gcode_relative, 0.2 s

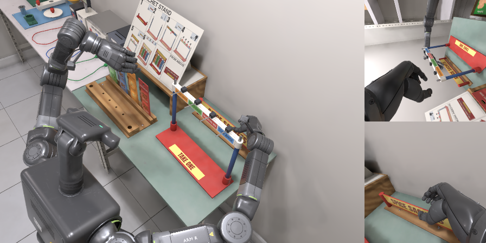R 746 -139 126, 5 70 -71, 99 4 11, 31, tips 15 24 125, 21 70 125, 4 70 125, -13 71 122, -28 72 109. L 471 175 390, 81 -12 -58, 13 99 -1, 13, tips 15 -27 125, 15 -66 126, 6 -43 74, -10 -40 66, -21 -39 60. Base. Camera 13 -479 1003, 49 44 -75, 71 -70 5

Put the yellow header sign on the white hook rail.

T1 G91 G1 X-0.8 Y0.6 Z-14.4 A0.0 B0.0 C0.0 S22.6
T1 M100 (thumb) 0.1 2.4 0.0
T1 M100 (index) 0.0 -2.6 0.0
T1 M100 (middle) 0.0 -2.6 0.0
T1 M100 (ring) 0.0 -2.8 0.0
T1 M100 (little) -0.1 -2.7 0.0
T2 G91 G1 X0.0 Y0.0 Z0.0 A0.0 B0.0 C0.0 S12.5
